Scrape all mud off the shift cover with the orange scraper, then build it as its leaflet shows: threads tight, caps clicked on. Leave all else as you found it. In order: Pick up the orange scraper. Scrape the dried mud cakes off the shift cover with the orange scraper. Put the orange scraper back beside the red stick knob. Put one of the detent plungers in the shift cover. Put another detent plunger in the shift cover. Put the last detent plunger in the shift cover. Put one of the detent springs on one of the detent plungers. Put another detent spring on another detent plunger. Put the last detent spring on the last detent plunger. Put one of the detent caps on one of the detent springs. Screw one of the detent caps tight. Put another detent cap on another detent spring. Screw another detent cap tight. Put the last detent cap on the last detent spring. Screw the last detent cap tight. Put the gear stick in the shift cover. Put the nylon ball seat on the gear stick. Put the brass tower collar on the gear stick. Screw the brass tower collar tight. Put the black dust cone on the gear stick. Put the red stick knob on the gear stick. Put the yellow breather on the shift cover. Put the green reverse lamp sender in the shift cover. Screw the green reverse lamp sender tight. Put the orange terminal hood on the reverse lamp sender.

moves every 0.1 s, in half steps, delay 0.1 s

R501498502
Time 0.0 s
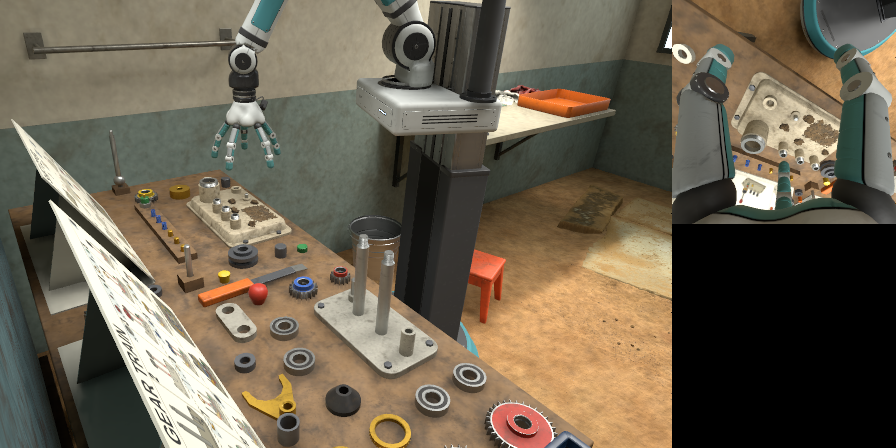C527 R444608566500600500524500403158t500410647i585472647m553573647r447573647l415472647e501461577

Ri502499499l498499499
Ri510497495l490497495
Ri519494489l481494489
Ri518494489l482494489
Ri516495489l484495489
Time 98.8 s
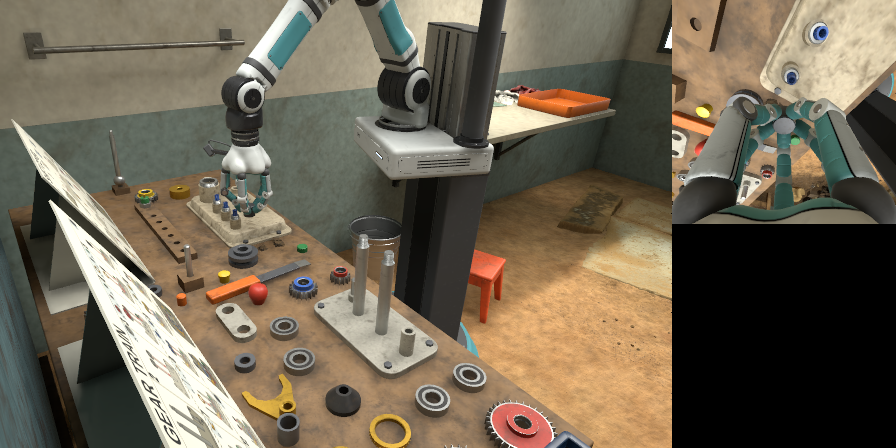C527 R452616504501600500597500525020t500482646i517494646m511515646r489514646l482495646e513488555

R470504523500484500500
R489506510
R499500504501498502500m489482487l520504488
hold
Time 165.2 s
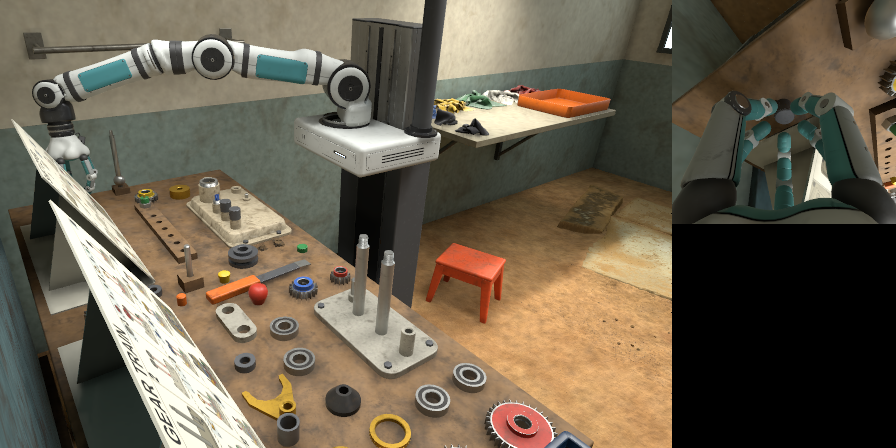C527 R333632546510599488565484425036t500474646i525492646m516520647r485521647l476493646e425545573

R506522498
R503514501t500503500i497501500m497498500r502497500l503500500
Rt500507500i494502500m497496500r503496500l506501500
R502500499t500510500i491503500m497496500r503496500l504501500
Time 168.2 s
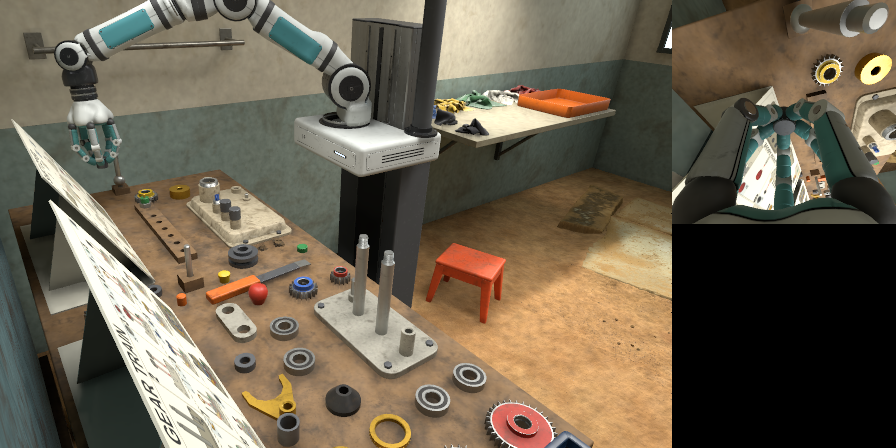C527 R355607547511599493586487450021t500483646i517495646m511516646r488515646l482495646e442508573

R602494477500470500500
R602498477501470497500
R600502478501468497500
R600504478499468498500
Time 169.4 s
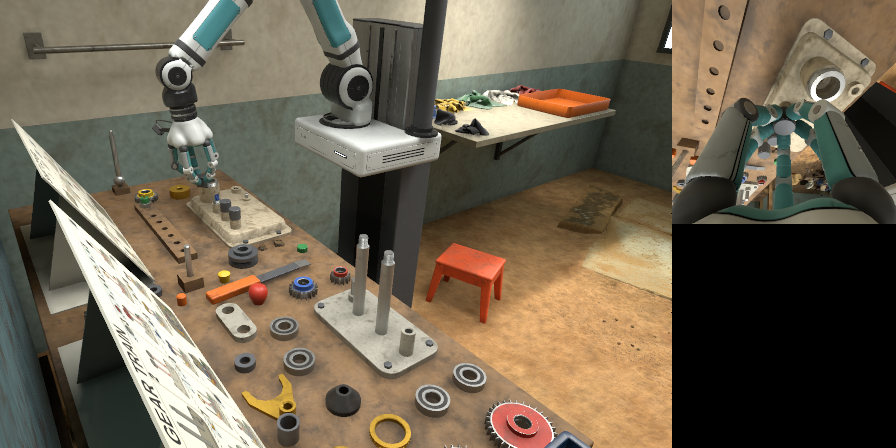C527 R422612532514599503597486520021t500483646i517495646m511516646r488516646l482495646e478482569

R530512496499490498500t499514492i481506488m487484488r514484488l518505489
Rt499511494i485505492m489488492r511488492l513503493
Rt499511494
Rt499511494
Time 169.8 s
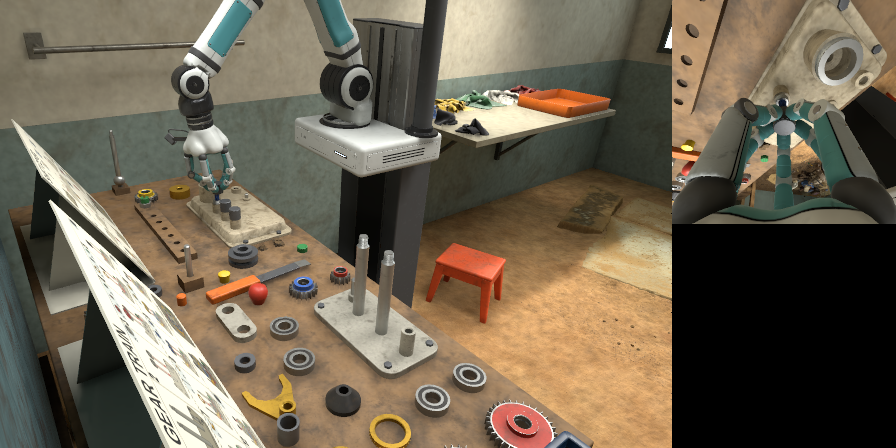C527 R430615530515599504595485529021t500483646i517495646m511516646r488516646l482495646e480482568

Rt499511494i485505491
hold
hold
R499498503
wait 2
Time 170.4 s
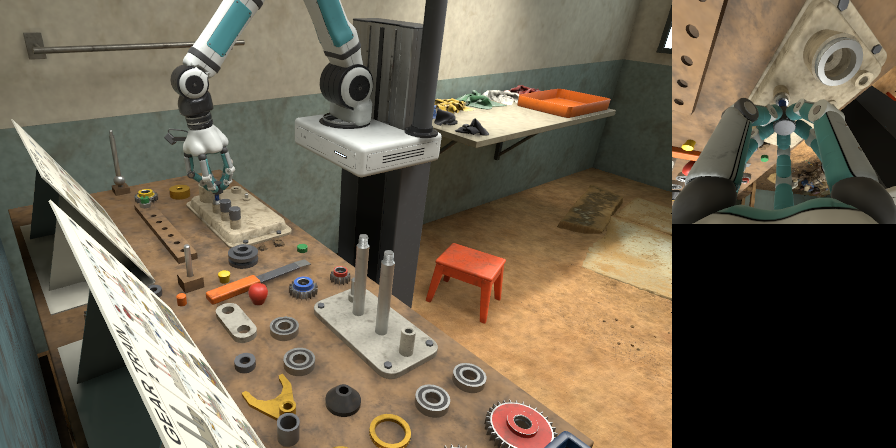C527 R430615530515599504595484529021t500483646i517495646m511516646r488516646l482495646e480482568

hold
R499506504498500505500
R498516507495500510500
R500520506496500508500
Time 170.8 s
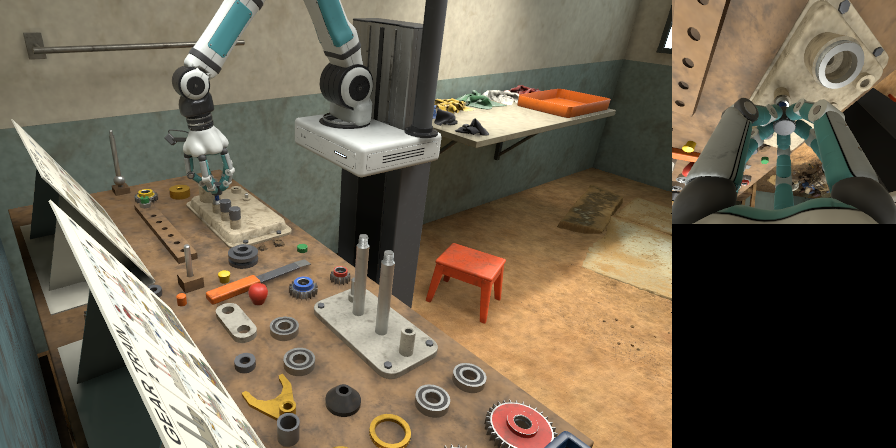C527 R429617531513599503595487529021t500483646i517495646m511516646r488516646l482495646e480482568

R501520504
R501518502
R501514502
hold
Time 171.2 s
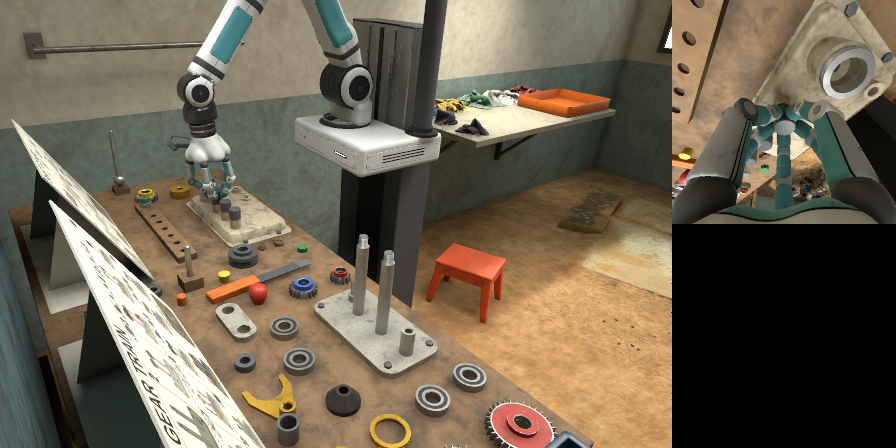C527 R429621531510599502595489529021t500483646i517495646m511516646r488516646l482495646e479482568

hold
R501500504500536500500t499511494l513504493
R501500504500572500500t499511494
R502500506500586500500t499513493i483506490m488486490r513486490l515505491
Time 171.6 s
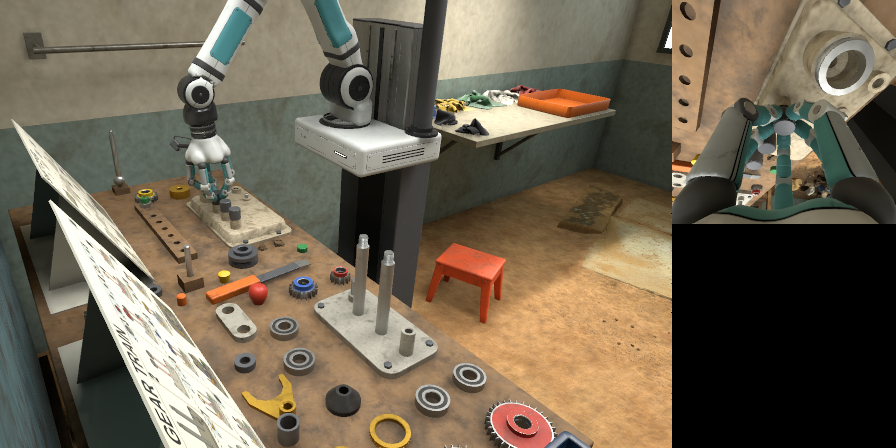C527 R429622531510599500599490510021t500483646i517495646m511516646r488516646l482495646e478482568

R502500506500586500500t499514492i481506488m486484488r514484488l518505490
R501500504500584500500t499516491i479507486m485483486r515482486l520506488
R501500504500584500500t499516491
R503498503500586500500t499515491
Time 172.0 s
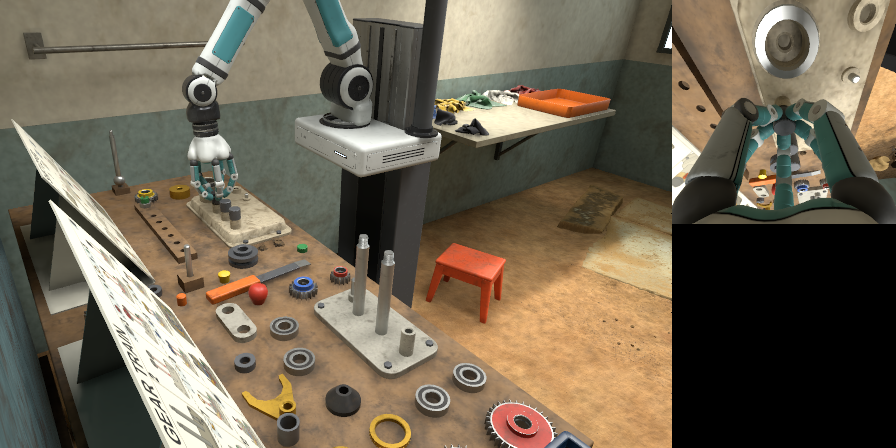C527 R429622531508599494585490448021t500483646i516495646m511516646r488516646l482495646e479482570

R503498503500586500500t499515491r515483487
R503498503500584500500t499515491i480507487
R503498503500584500500t498515491
R503498501500586500500t498515491
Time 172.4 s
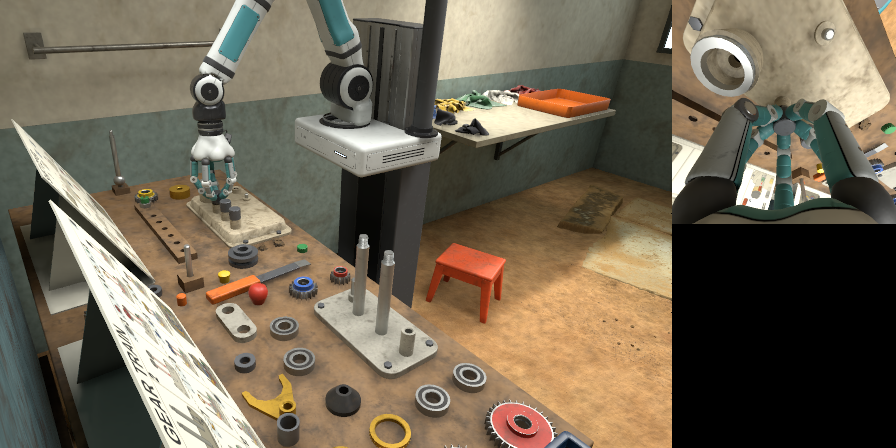C527 R430622531503599490536490407021t500483646i516495646m511516646r488516646l482495646e482480571

R503498501500586500500t498515491
R503498501500584500500t498515492
R503498501500582500500t498515491l519505488
R501498502498580501500t498515492
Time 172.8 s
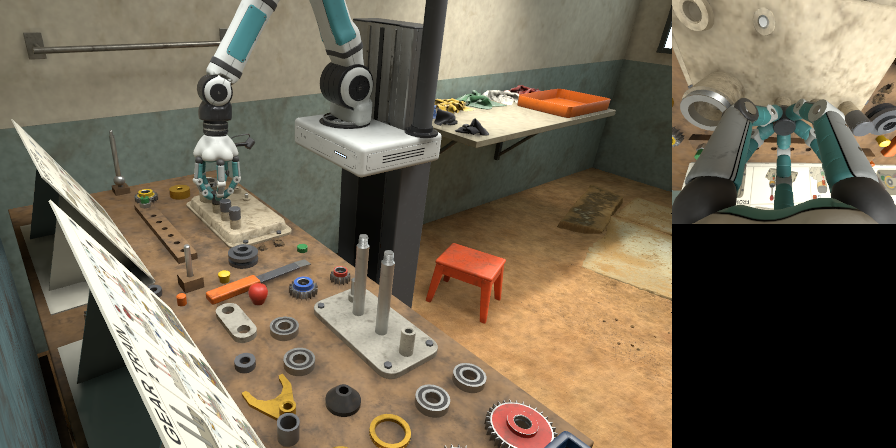C527 R430622531496599491472490404021t500483646i516495646m511516646r488516646l482495646e484479572

R501498502498578501500t498514492i482507488m486485488r514484488l518505490
R501498502500554500500t499506496i491503495m493493495r506493495l508502496
R501498502500522500500t500499500i499500500m499500500r500499500l500500501
R501496502i501500500m500501500r499500500l499500500
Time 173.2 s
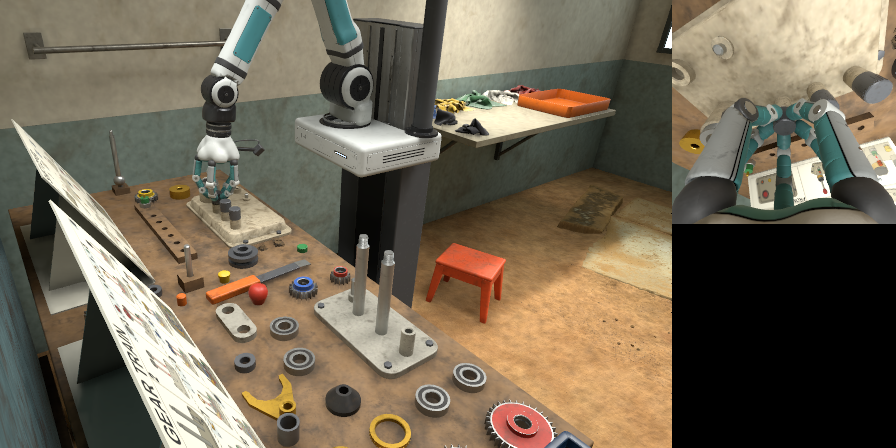C527 R430622531492599493432490427022t500482646i517495646m511516646r488516646l482495646e486479572

R499490503500498500500r500501500
R499490503504468501500t500500499i500500499m500500499r500501499l499500499
R499492503509428501500t500498499i501500499m501501499r499501499l499499499
R499494503509406501500t500494499i505498499m503504499r497504499l494498499
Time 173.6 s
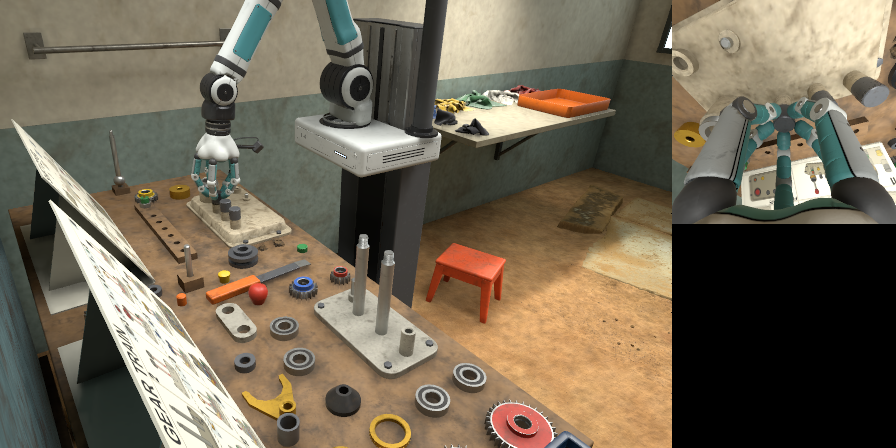C527 R430621531493600494446491416026t500480646i519494646m512518646r487518647l480495646e487479572

R501496502510400499500t500492500i507497499m504505500r497505500l494498500
R498498501510400499500t500494501i506497501m503504501r498503501l496498501
R498498501508400497500t500498501i503499501m501501501
R501496502508400497500
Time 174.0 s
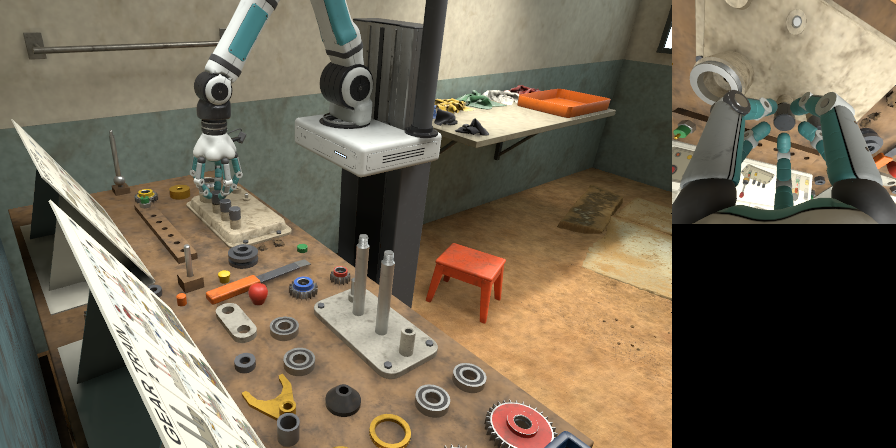C527 R430620531497600498519498402037t500473646i525492646m515522646r484522646l475492646e485479571

R501494502505400496500
R500496500503400497500
R499498503502400499500
R501500502500398500500
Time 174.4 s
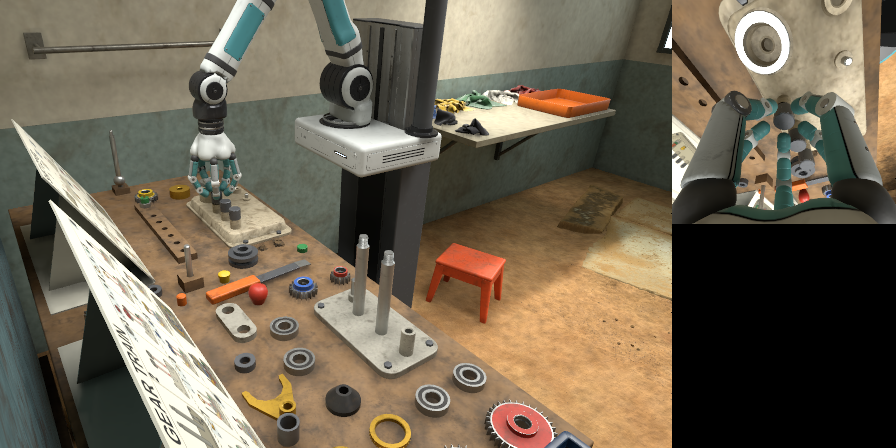C527 R430620531500600500582500442037t500474647i525492646m515521647r484521647l475492647e484480570

R501498502500398500500
R501498502500400500500
R501498504500402500500m500499500r501499500
R501504504500430500500t500504500i496501500m498496500r503496500l504501500
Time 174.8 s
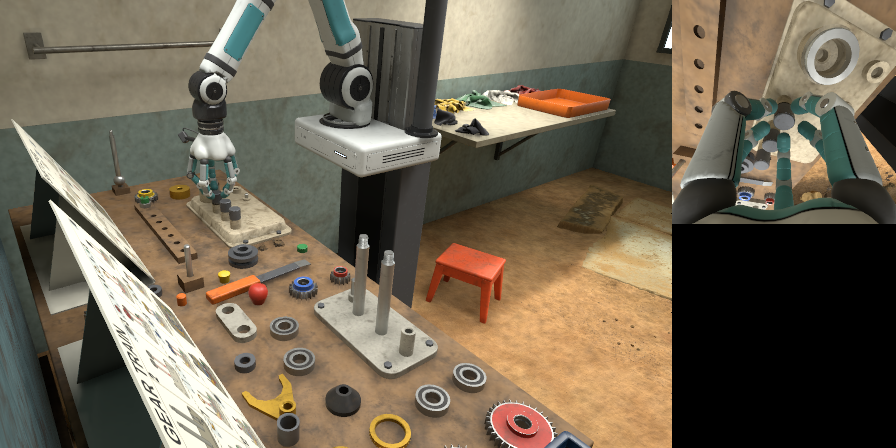C527 R430620531500600500600500506037t500474647i525492646m515521647r484521647l475492647e484480570

R501508502500470500500t500508500i493502500m496494500r504495500l507502500
R501506502t500506500i490503500m497496500l507502500
Rt500505500i495501500m497496500r504495500
R501500502498502501500t500499500i495502500m497496500r503496500l505501500
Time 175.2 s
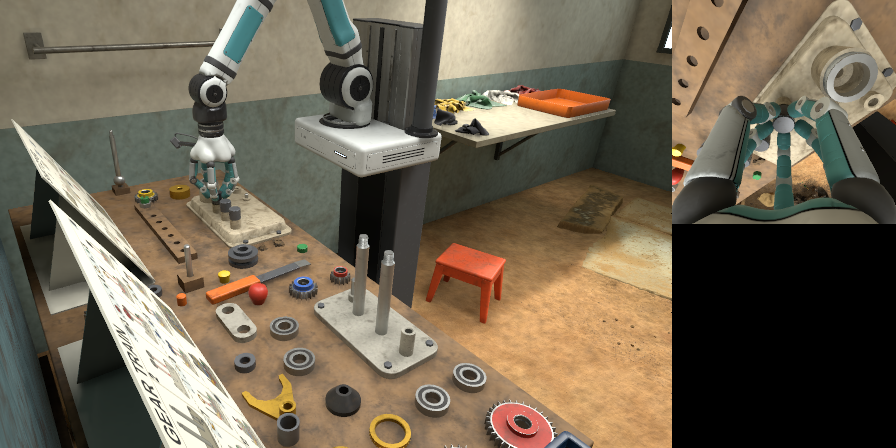C527 R430621531500600501593500538025t500480647i519494647m512517647r487517647l480494647e483480569

Rt500505497i494502496m495494496r505494496l507502496
R501500504500502500500t500511494i486505491m491488491r509487490l515505491
R499500503500532500500t500517491i479507485m487482486r513481485l521507485
R501498502500574500500i480507487r513482487
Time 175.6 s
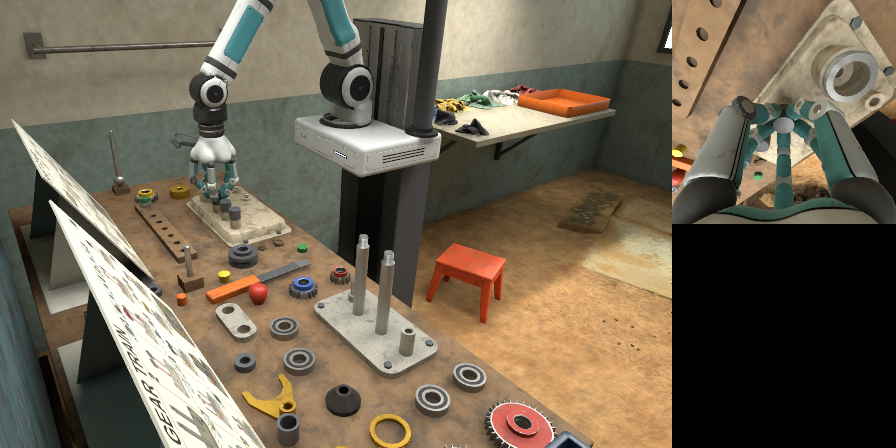C527 R430621531500600500594500534021t500481646i517494646m511514646r489515646l482494646e483480569

R501496502500598500500t500515492m487484488l520505487
R501496502500602500500
R501496502498602501500r512482487
R501496502498604501500
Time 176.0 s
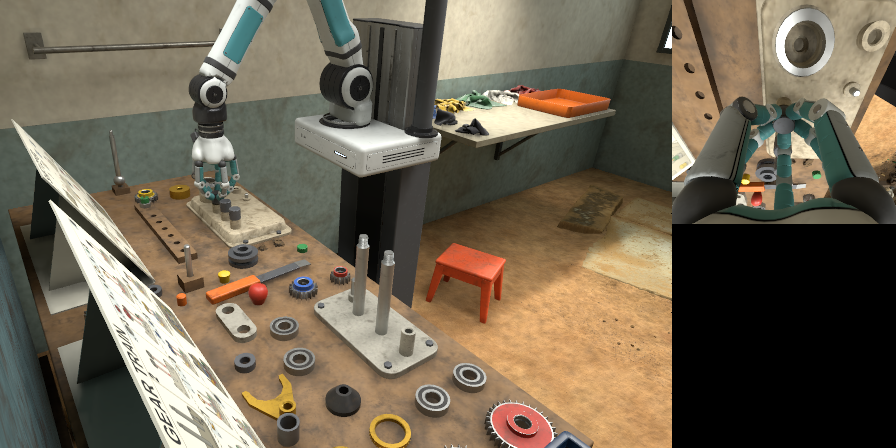C527 R430621531500600500593500463020t500482646i517494646m512514646r489515646l482495646e483481569

R501496502500604500500
R501496502500604500500m486485488l521503488
R501496502500604500500
R499496503500604500500
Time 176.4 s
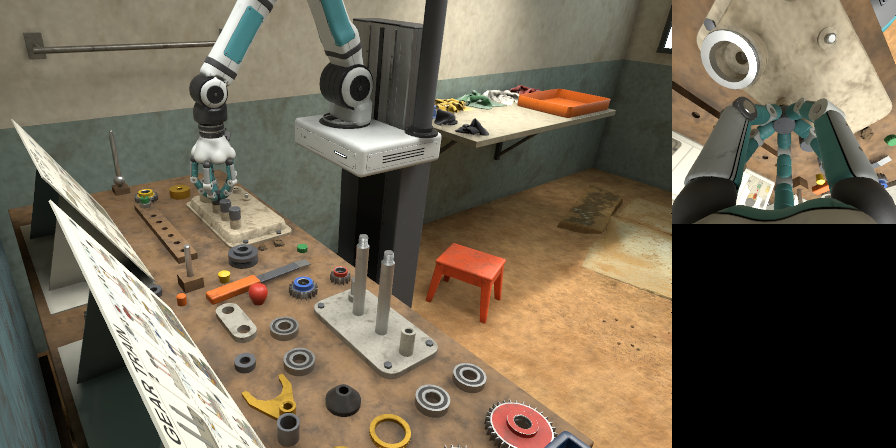C527 R430621531500600500538500408020t500482646i517494646m511514646r489515646l482495646e483480569

R499496503500604500500
R499496503498604501500
R499496503498602501500
R499496503500602500500
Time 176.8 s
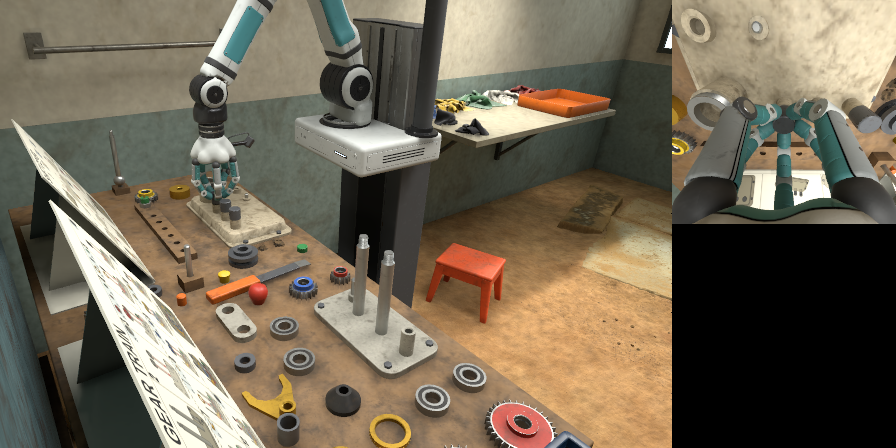C527 R430621531500600500461500408020t500482646i517495646m511514646r489515646l483494646e483481569

R499496503500604500500
R499496503498604501500
R499496504498604501500
R499496504500604500500
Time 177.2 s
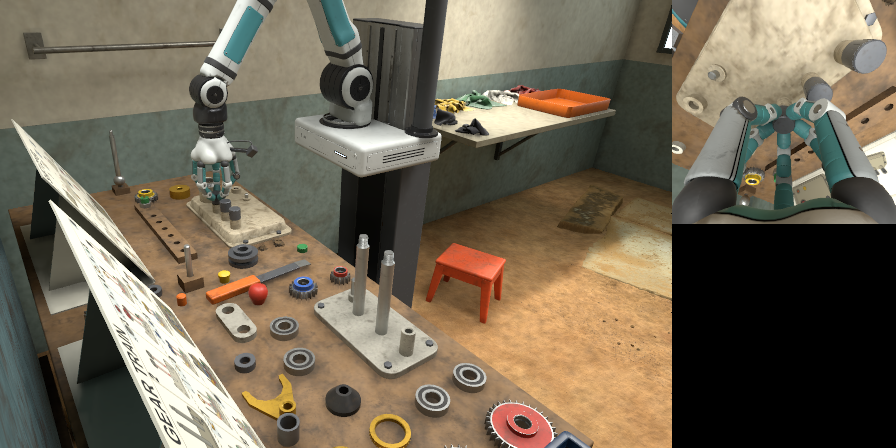C527 R430622531500600500411500454020t500482646i517494646m511514646r489515646l483494646e483481569

R499496503500604500500
R499496504500604500500
R499496504498604501500
R499496504498604501500
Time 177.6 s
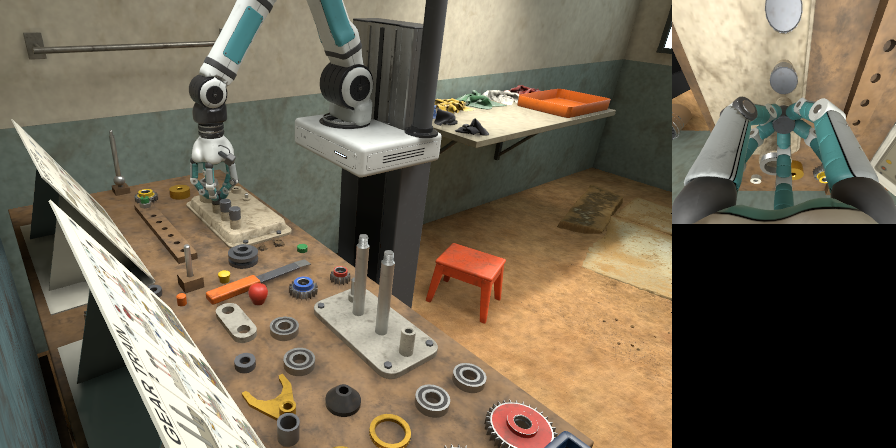C527 R430622531500600500409500541020t500482646i517494646m511514646r489515646l483494646e483481569

R501496504500604500500
R501496504500602500500
R501496504500602500500
R501496504500604500500
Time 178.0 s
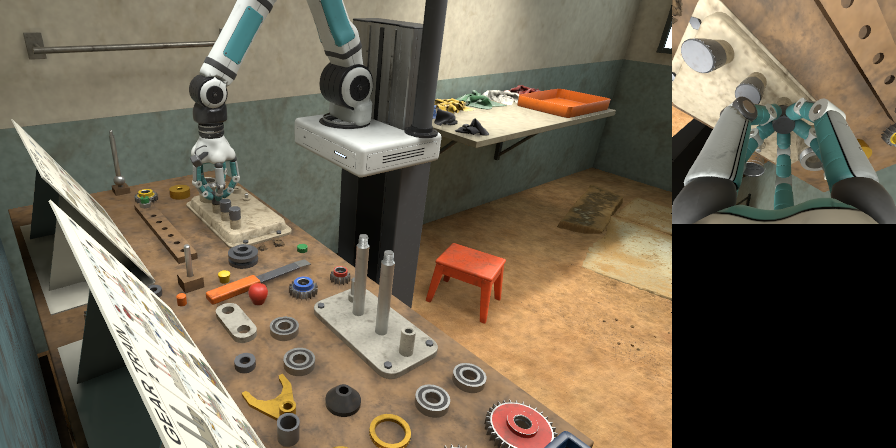C527 R430622531500600500464500593020t500482646i517494646m511514646r489515646l483494646e483481569

R501496504500604500500
R501496504500604500500
R501496504500604500500
R501496502500586500500t500509495i488503493m491491493r508489493l513502493
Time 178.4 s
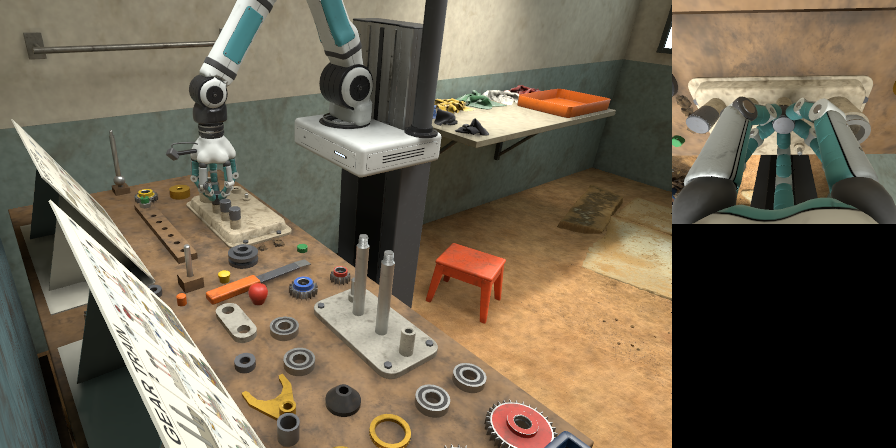C527 R430622531500600500542500591020t500482646i517494646m511514646r489515646l482494646e483481569

R501496502500546500500t500502499i498501499m498498499r501498499l502500499
R501494502t500499500i501500500m501500500r500501500l499500500
R501490502m500501500
R501488502500484500500t500499500m500501500r500500499
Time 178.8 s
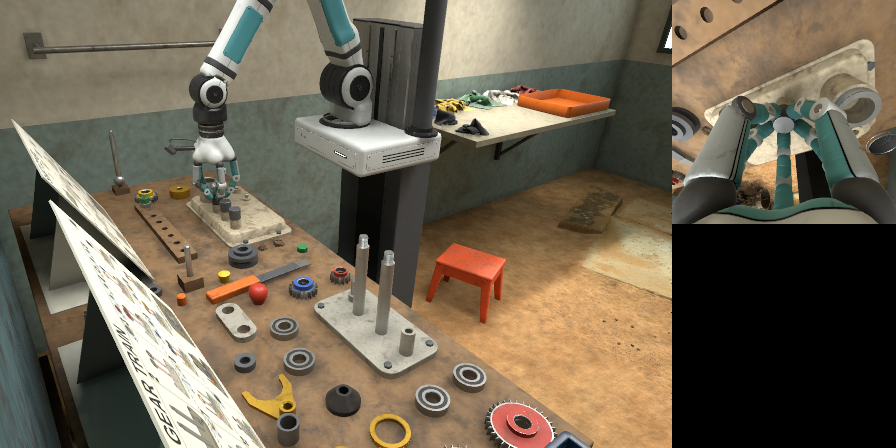C527 R430621531500600500567500574024t500480646i519494646m512515646r488516647l481494646e483480569

R501490502500444500500i500500499m500501499r499500499l500500499
R501494502500410500500t500496499i503499499m502503499r497503499l497499499
R499498503500400500500t500495500i506498500m504505500r496505500l494498500
R501500504500398500500
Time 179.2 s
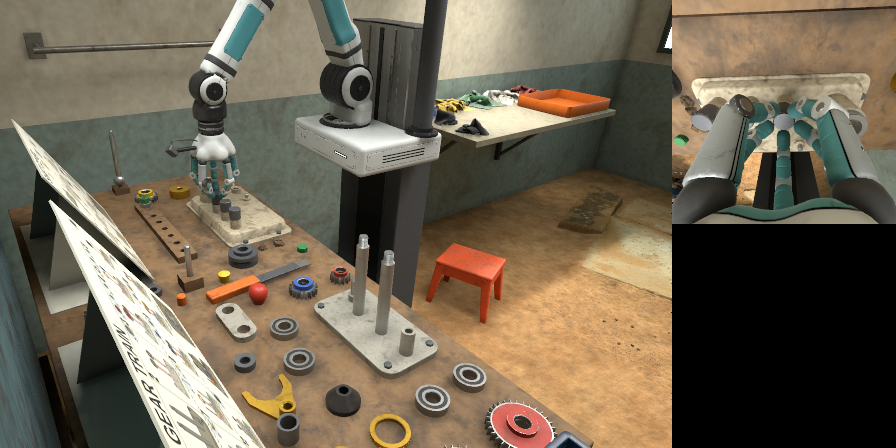C527 R430620531500600500525500597028t500477646i520494646m513517646r487518646l479493646e484480570

R501500504500398500500m502503501r499503501
R501498502500398500500
R501498502500398500500t500499500
R501498502500398500500
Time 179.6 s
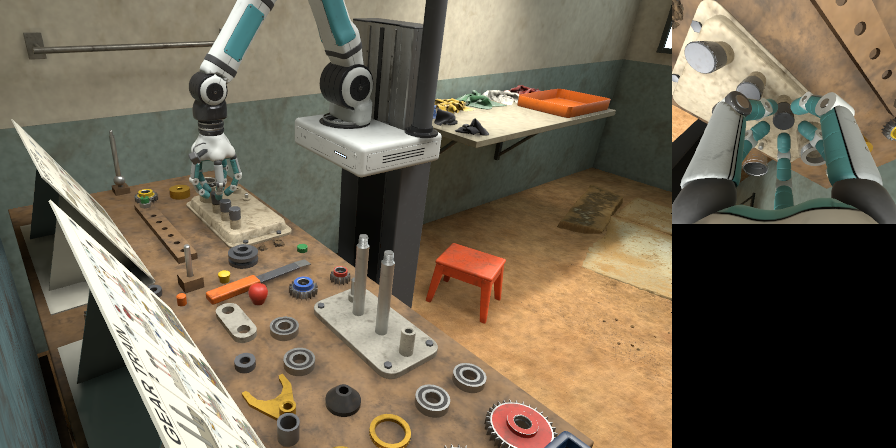C527 R430620531500600500458500591036t500474646i525492646m516521647r484521646l475492646e484480570

R501498502500398500500
R501498502500398500500
R501498504500398500500
R501498504500396500500
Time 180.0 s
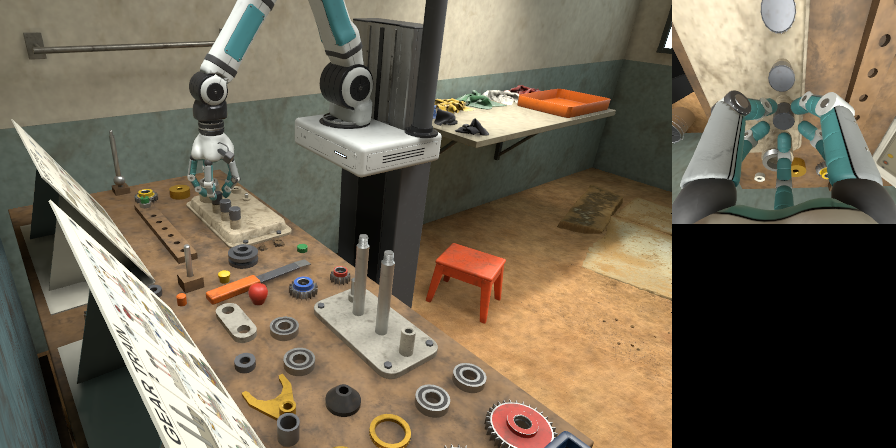C527 R430620531499600500403499526037t500473646i525492646m516521647r485521647l474492646e484480570

R499498503500396500500
R499500503500398500500
R501500502500398500500
R501498502500398500500
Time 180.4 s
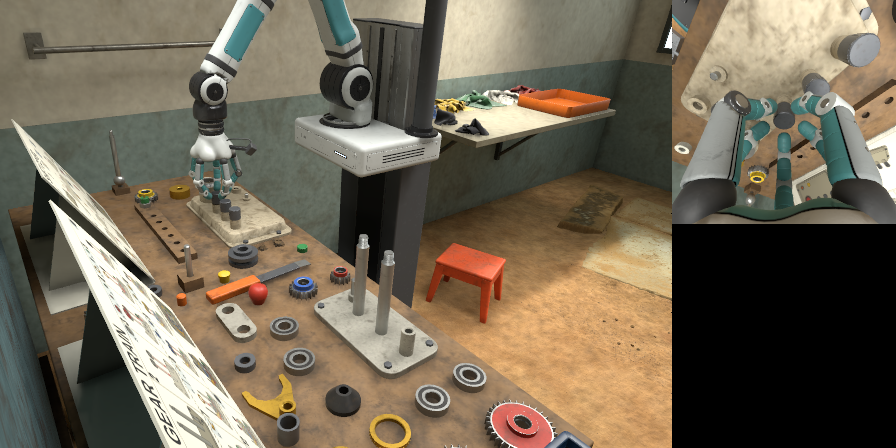C527 R429620531499600500414499449037t500473646i525492646m516521647r485521647l474492646e484480570

R501498502500398500500
R501498504502398499500
R501498504502398499500
R501498502500398500500
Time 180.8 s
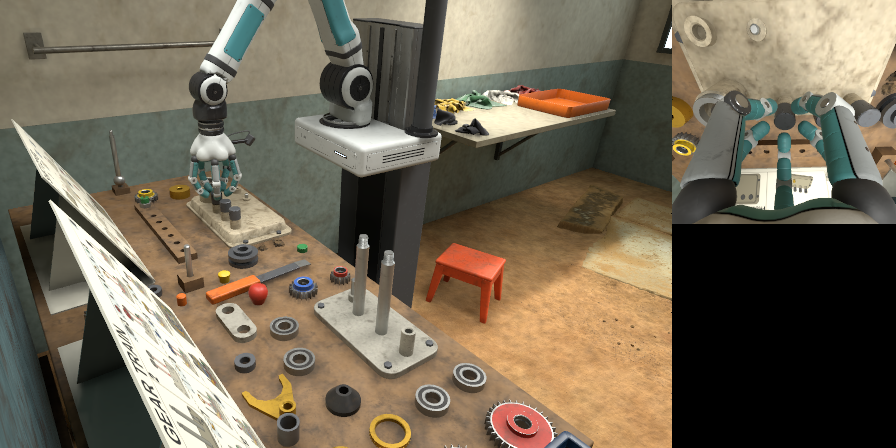C527 R430620531500600500475500403037t500473646i525492646m516521647r485521647l474492646e484480570

R501498502500398500500
R501498502500398500500
R501498502500398500500
R501498502500398500500
